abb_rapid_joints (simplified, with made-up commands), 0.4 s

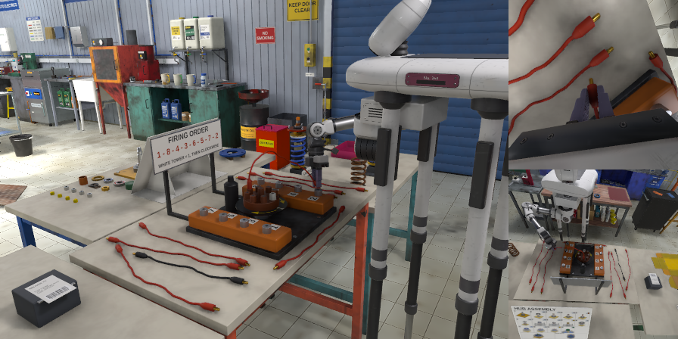R joints 86 97 -93 139 104 -81 -19, 514 -61 60, -15 14 -98, -92 34 19, 16. Torso joints 620. Base. Camera -422 1270 662, 66 -68 -31, -72 -69 -4
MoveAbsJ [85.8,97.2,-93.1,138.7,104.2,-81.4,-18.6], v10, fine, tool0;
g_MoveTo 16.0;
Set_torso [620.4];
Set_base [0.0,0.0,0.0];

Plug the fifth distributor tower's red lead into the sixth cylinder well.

MoveAbsJ [86.8,91.9,-84.7,134.8,112.6,-79.3,-32.5], v200, fine, tool0;
g_MoveTo 0.0;
